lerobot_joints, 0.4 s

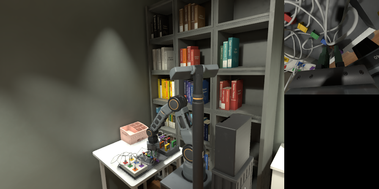R joints -4 14 130 0 36 46, 394 24 70, 0 0 -100, -66 -75 1, 17. Torso joints 400. Base. Camera -434 832 762, 74 -65 -18, -67 -74 -6
{"j1.pos": -4.2, "j2.pos": 13.7, "j3.pos": 130.4, "j4.pos": -0.3, "j5.pos": 36.2, "j6.pos": 45.9, "grip.pos": 18, "t1.pos": 399.9, "forward.pos": 0.0, "left.pos": 0.0, "turn_left.pos": 0.0}

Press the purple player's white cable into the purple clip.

{"j1.pos": -3.5, "j2.pos": 17.3, "j3.pos": 130.3, "j4.pos": -0.4, "j5.pos": 32.7, "j6.pos": 44.3, "grip.pos": 14, "t1.pos": 399.9, "forward.pos": -0.1, "left.pos": 0.0, "turn_left.pos": 0.0}
